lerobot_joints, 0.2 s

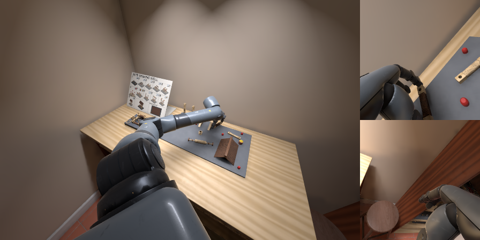R joints 38 75 -11 126 69 -93 48, 541 -275 1139, 0 0 -100, 100 0 0, 96, tips 17 -13 122, 29 106 123, 6 107 125, -18 107 121. L joints 19 60 -18 86 44 -57 31, 632 491 856, 0 0 -100, -97 -25 0, 53, tips 16 1 124, 28 -93 125, 6 -44 65, -13 -42 57. Torso joints 633. Base. Head 60 39. Camera 94 74 1399, 39 67 -63, 87 -50 0
{"right_j1.pos": 38.4, "right_j2.pos": 75.4, "right_j3.pos": -10.6, "right_j4.pos": 126.1, "right_j5.pos": 69.3, "right_j6.pos": -92.6, "right_j7.pos": 47.9, "right_grip.pos": 100, "right_thumb_x.pos": 16.8, "right_thumb_y.pos": -12.6, "right_thumb_z.pos": 122.0, "right_index_x.pos": 29.1, "right_index_y.pos": 106.0, "right_index_z.pos": 123.5, "right_middle_x.pos": 5.6, "right_middle_y.pos": 106.9, "right_middle_z.pos": 124.6, "right_ring_x.pos": -18.0, "right_ring_y.pos": 106.8, "right_ring_z.pos": 121.1, "left_j1.pos": 19.2, "left_j2.pos": 59.9, "left_j3.pos": -18.5, "left_j4.pos": 85.7, "left_j5.pos": 44.2, "left_j6.pos": -57.1, "left_j7.pos": 30.7, "left_grip.pos": 55, "left_thumb_x.pos": 16.2, "left_thumb_y.pos": 0.9, "left_thumb_z.pos": 123.8, "left_index_x.pos": 27.8, "left_index_y.pos": -93.2, "left_index_z.pos": 125.0, "left_middle_x.pos": 5.6, "left_middle_y.pos": -44.2, "left_middle_z.pos": 65.2, "left_ring_x.pos": -13.5, "left_ring_y.pos": -41.9, "left_ring_z.pos": 57.3, "t1.pos": 633.4, "forward.pos": 0.0, "left.pos": 0.0, "turn_left.pos": 0.0, "pan.pos": 59.9, "tilt.pos": 39.1}

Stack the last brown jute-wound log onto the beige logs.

{"right_j1.pos": 38.4, "right_j2.pos": 75.4, "right_j3.pos": -10.4, "right_j4.pos": 126.2, "right_j5.pos": 69.4, "right_j6.pos": -92.7, "right_j7.pos": 48.0, "right_grip.pos": 100, "right_thumb_x.pos": 16.8, "right_thumb_y.pos": -12.6, "right_thumb_z.pos": 122.0, "right_index_x.pos": 29.1, "right_index_y.pos": 105.9, "right_index_z.pos": 123.5, "right_middle_x.pos": 5.6, "right_middle_y.pos": 106.9, "right_middle_z.pos": 124.6, "right_ring_x.pos": -18.0, "right_ring_y.pos": 106.8, "right_ring_z.pos": 121.1, "left_j1.pos": 14.4, "left_j2.pos": 64.2, "left_j3.pos": -13.2, "left_j4.pos": 92.7, "left_j5.pos": 44.2, "left_j6.pos": -62.1, "left_j7.pos": 37.0, "left_grip.pos": 40, "left_thumb_x.pos": 18.3, "left_thumb_y.pos": -15.7, "left_thumb_z.pos": 124.8, "left_index_x.pos": 26.8, "left_index_y.pos": -76.7, "left_index_z.pos": 125.3, "left_middle_x.pos": 5.6, "left_middle_y.pos": -44.7, "left_middle_z.pos": 63.6, "left_ring_x.pos": -13.4, "left_ring_y.pos": -42.5, "left_ring_z.pos": 56.5, "t1.pos": 633.3, "forward.pos": 0.0, "left.pos": 0.0, "turn_left.pos": 0.0, "pan.pos": 59.9, "tilt.pos": 39.1}
